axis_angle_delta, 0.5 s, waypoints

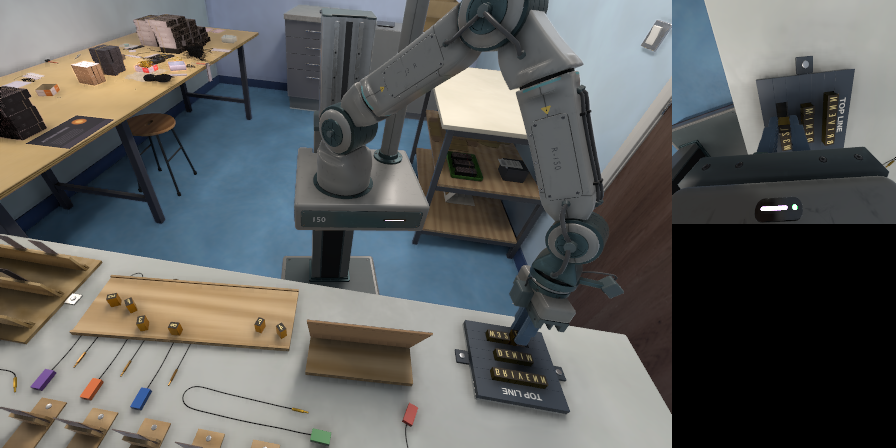R 500 310 845, 17 -3 -99, 96 -21 17, 16. Base. Camera 793 -91 1381, -74 8 -66, 6 100 6

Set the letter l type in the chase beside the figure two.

position: 0.2 -0.4 -1.1; rotation: 0.19 0.98 0.01 9.1; gripper: 0.0
base: 0.0 0.0 0.0
